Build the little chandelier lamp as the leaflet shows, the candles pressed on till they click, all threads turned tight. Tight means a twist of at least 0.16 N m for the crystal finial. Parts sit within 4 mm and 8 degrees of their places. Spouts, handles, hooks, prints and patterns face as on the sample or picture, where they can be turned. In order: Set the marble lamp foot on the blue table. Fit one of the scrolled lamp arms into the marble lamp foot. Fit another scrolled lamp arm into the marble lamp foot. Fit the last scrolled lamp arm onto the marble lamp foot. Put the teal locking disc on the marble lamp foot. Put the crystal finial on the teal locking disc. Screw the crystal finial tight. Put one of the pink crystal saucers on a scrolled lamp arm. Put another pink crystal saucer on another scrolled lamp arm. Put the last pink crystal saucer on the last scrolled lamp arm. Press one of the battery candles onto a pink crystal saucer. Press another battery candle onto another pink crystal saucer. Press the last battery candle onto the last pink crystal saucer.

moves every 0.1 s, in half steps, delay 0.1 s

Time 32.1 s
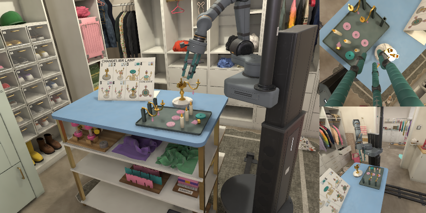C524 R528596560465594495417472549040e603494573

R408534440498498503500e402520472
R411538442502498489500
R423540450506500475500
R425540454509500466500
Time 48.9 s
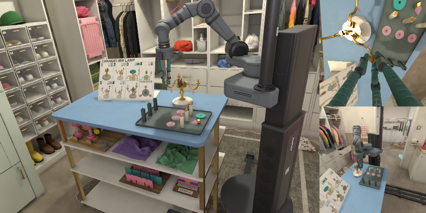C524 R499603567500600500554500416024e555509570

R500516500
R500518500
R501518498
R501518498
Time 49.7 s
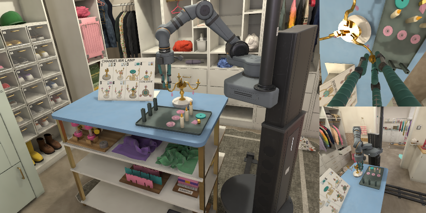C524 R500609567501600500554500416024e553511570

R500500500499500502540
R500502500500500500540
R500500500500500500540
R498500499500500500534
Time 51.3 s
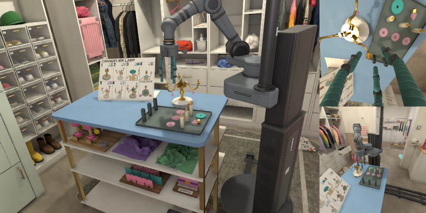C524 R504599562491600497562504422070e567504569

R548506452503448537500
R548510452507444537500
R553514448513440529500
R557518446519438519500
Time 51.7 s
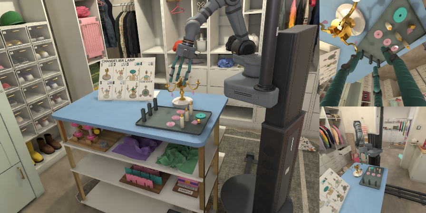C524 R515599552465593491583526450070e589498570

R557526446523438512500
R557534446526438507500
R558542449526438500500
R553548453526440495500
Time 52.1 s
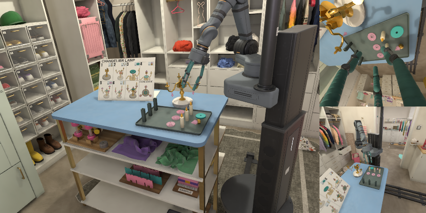C524 R528605542459590489591541498070e597497567

R542550463525446487500
R534550472522452480500e444508470
R525552478520456475500e432510465
R525554483520456472500e423518457
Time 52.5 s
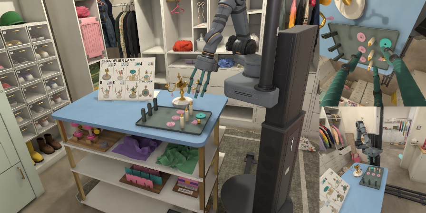C524 R537615534470595491586531542070e590498561

R523560486517458468500e413526451
R518568490513462468500
R511568493509472477500
R505556496505484489500
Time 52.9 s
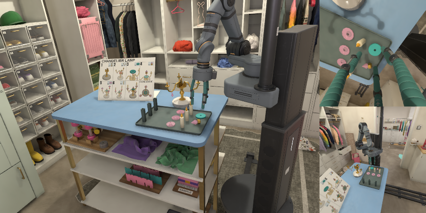C524 R542628530494600498573505569070e572504551

R503530499500494496500
hold
R500500500
hold
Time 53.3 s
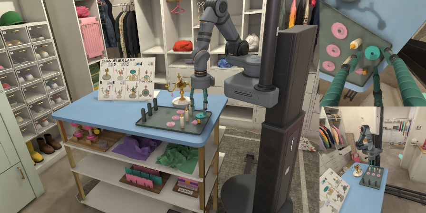C524 R543636530500600500568500574070e564509546

hold
hold
R498518503
R497536505
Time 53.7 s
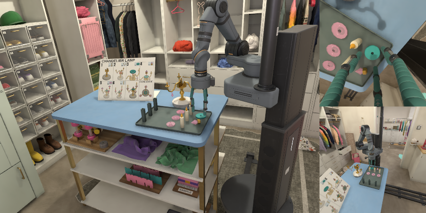C524 R543636530500600500568500574070e565509546

R498536503
R499526502
R502514501
hold
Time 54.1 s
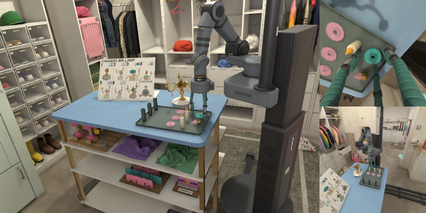C524 R542642531500600500568500574070e560513544

hold
hold
R500500500500500500460
R500500500500500500460
R500500500500500500460
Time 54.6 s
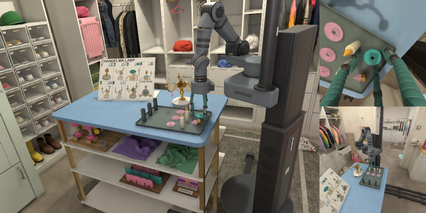C524 R543643531500600500568500574068e560514544

R500500500500500500460
R500500500500500500460
R500500500500500500490
R500500500500500500490
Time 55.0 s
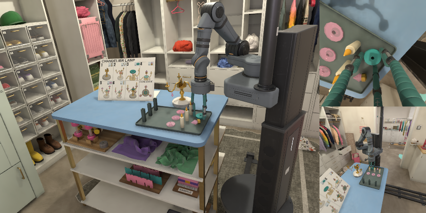C524 R543643531500600500568500574056e560514544

R500500500500500500490
hold
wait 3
R500496500
R500492500
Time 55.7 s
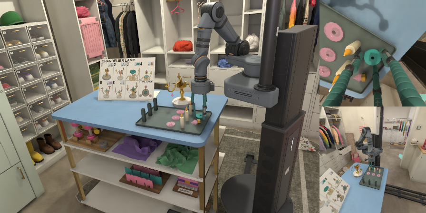C524 R543643531500600500568500574056e560514544

R500480500
R499464502
R496434507497506508500
R493406515493512515500
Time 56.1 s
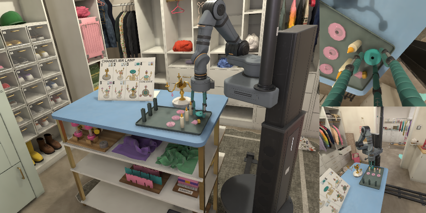C524 R542638531500600500568500574056e563511545

R488392530488522519500
R479394546486532522500
R471404562488536516500
R468414579490536508500
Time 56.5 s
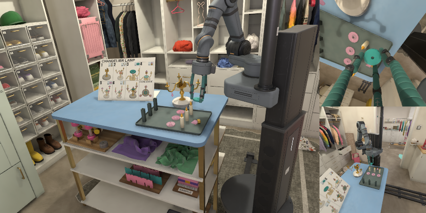C524 R540617537485599493577516562056e583498561

R463428590492536502500
R460440598495536497500
R460450607501538487500
R460458610506536478500
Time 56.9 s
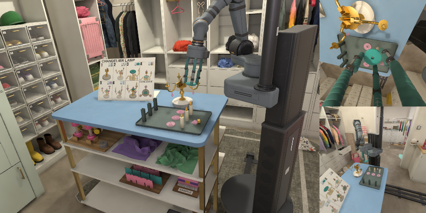C524 R532601554481598490590521538056e594495571

R459472608509532475500
R462488603510526476500
R473510577509516485500
R484526544507508493500
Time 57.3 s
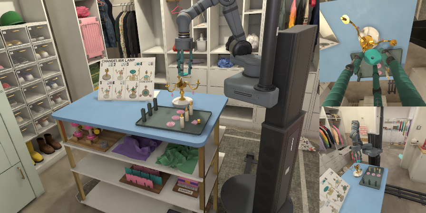C524 R524594577497600497599504517056e581498575

R493522519
hold
hold
hold
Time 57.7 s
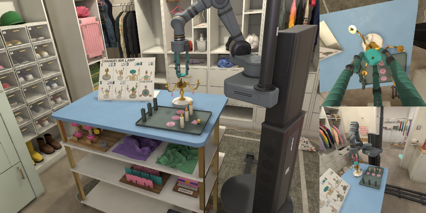C524 R522598583500600500599500513056e576500577

R498508499503500499500
R498516496
R498518496
R500516500
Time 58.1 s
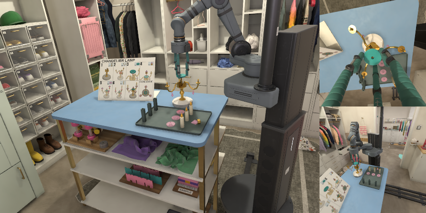C524 R521599582500600501599499513056e575501576

R502514501
R500514500
R500514500502500501500
R500516500
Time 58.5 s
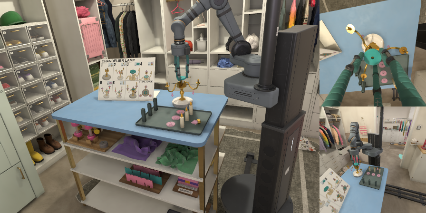C524 R521603582500600501599500513056e574501576

R500516500
R500516500
hold
hold
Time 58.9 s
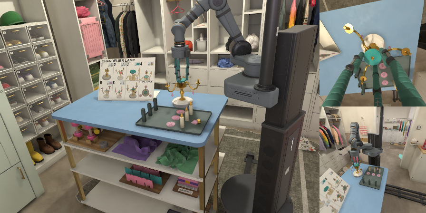C524 R521606582500600502599500513056e572502576

hold
R500502500500500500512
hold
R500502500
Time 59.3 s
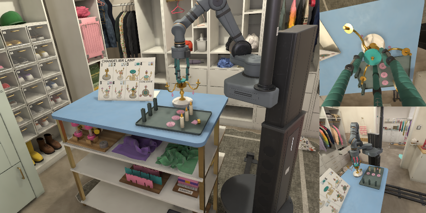C524 R521606582500600502599500513059e572502577

hold
hold
R500492500
R501480498
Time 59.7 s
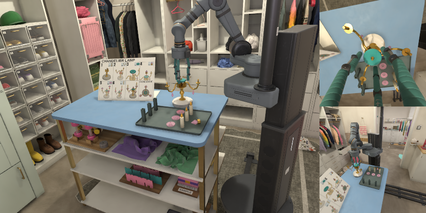C524 R521606582500600502599500513068e572502576

R500452486499500502500
R499432467498500503500
R498442431497500505500
R498466397496500502500
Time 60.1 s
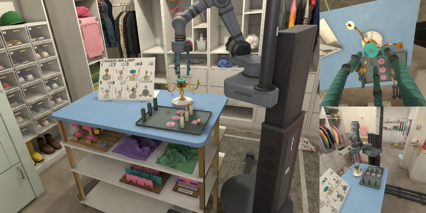C524 R521596577497600501599502513068e577499575

R499494384500502486500
R502512386506502468500
R503522401510502450500
R506522414514502440500
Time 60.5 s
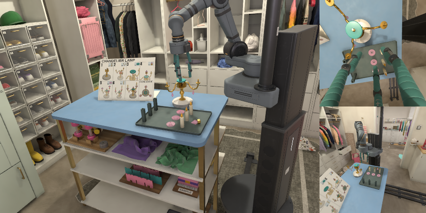C524 R522595554512599503599488512068e571499565

R508528415514500440500
R507536405512500446500
R507546398511502452500
R506556395509502456500
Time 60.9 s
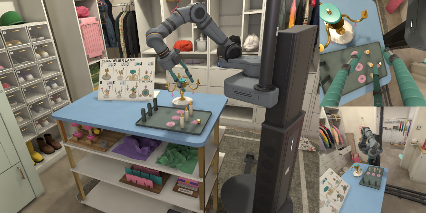C524 R524601534552585512585447508068e540513546

R505572404509502459500
R503584415508502460500
R503598434507502466500
R502604452505500473500
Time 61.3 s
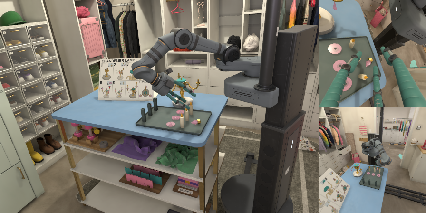C524 R525617514576563517564423501068e518537524

R501590475502500485500
R499570490499500494500
R498540499
R498514503499502502500
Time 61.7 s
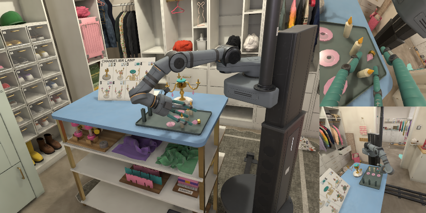C524 R526634508583553519554416500068e511561513

hold
hold
hold
hold
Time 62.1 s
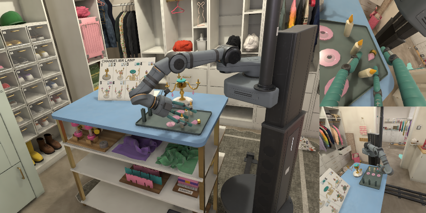C524 R525635509582554518555417499068e510563514

hold
R517512499500496500474e511502502
R534522498500494500500
R537522502500496500500
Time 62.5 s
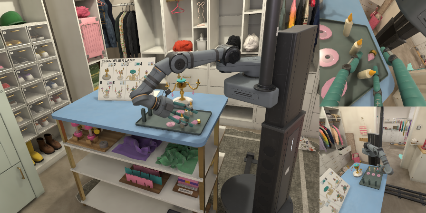C524 R528636509582554520555417500063e511563514

R527516502
R515510502
hold
hold
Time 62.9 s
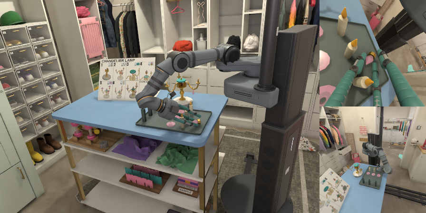C524 R532639509582554520555417501042e513562515

hold
hold
hold
R501502503500498500460
R501502503500498500460
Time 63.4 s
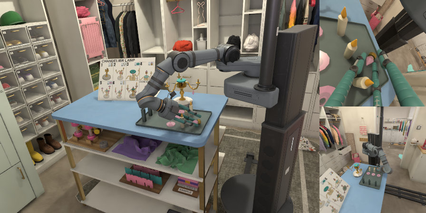C524 R532639509582554520555417501042e514562515

R501502503502500501460
hold
hold
hold
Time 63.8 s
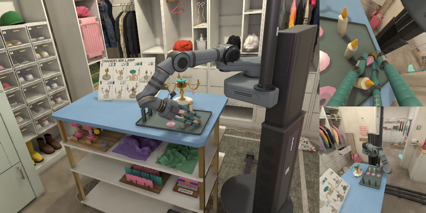C524 R533639509581555520556417501033e514562515

hold
hold
hold
hold
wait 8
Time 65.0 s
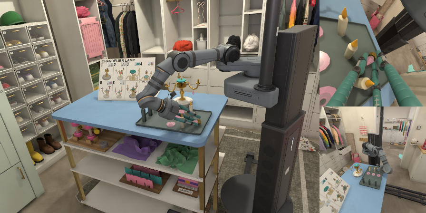C524 R532639509581555520556417501032e514562515

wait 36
R500492500
R499480502
R500452507501500503500
R499426516502500508500
R498414534504500524500
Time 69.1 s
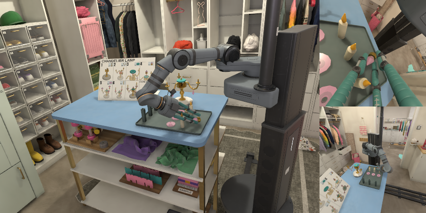C524 R532635510581555520556417501032e514557516

R497414554506502539500
R496424568506506551500
R494432574506508555500
R491438579505508560500e626394592
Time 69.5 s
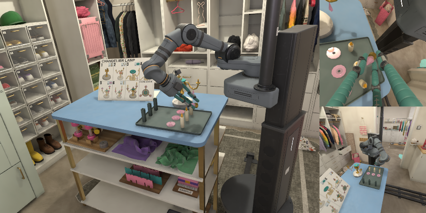C524 R531617520563575521577436497032e529530528

R489442585506510563500
R490444595504510566500
R491446598501512567500
R488448599499512566500
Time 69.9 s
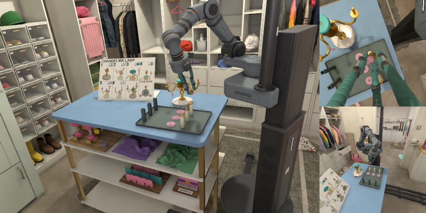C524 R529605539523595521597478490032e558508549

R488450599498512564500
R488454599495510565500
R490458600494510562500
R494470597494508551500
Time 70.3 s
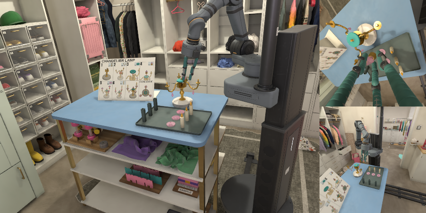C524 R526595561476595518594527481032e593497567

R494486593495506539500
R494510567497504524500
R496528537500502512500
R497524517
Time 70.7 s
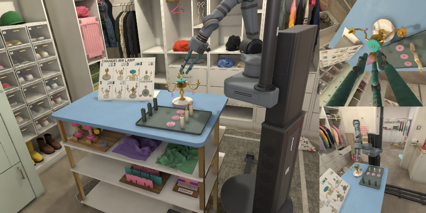C524 R525592579449585516581553475032e611495573

hold
hold
hold
hold
hold
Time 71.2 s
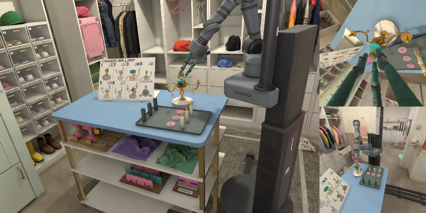C524 R525595582448584517580555475032e610496573

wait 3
R500506504
R497512508
R497510508
R501506503
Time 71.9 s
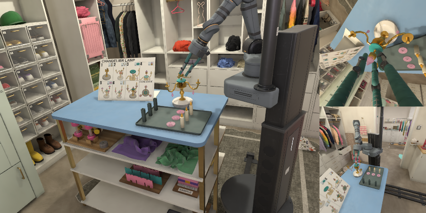C524 R525596582448584517580555475032e609496573

R500504500
hold
hold
hold
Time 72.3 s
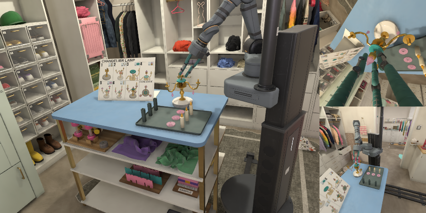C524 R524597583448584517580555475032e608497573

hold
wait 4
R500502500
R501506498
R501512498
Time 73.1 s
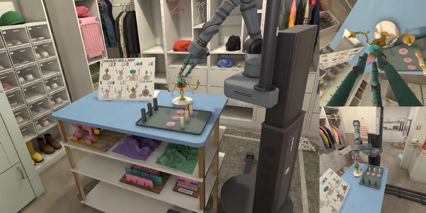C524 R524597583448584517580555475032e608497573

R502516501
R502512501499500502500
hold
hold
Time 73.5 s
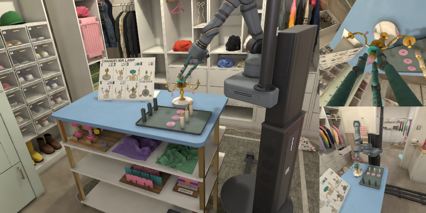C524 R524600583447583517580555476032e607498572

hold
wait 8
R503502499498502499515
hold
hold
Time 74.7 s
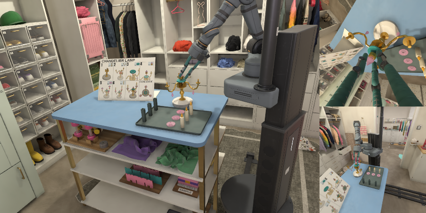C524 R524600583447583517580555475033e607498572

hold
hold
hold
R502496501
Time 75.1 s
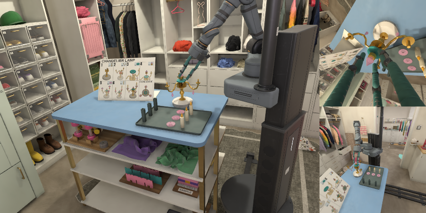C524 R524600583448584517580555475047e607498572

R507490500
R514478497500498500500
R523462493503496499500
R525460494505492492500
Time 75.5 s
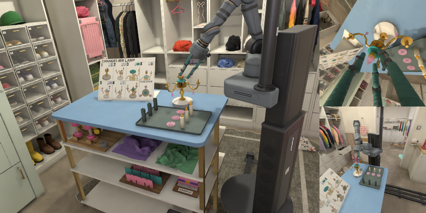C524 R526597582447583517580555475047e610497573

R517472496508484484500
R507482497508476479500
R501486498509472477500
R499486502510468473500
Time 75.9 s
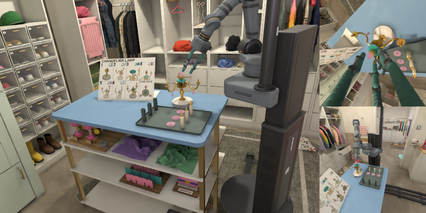C524 R530591581454587515587548487047e614494575

R492486505509464470500
R482488506507458469500
R480490506506452468500
R479492508504448467500
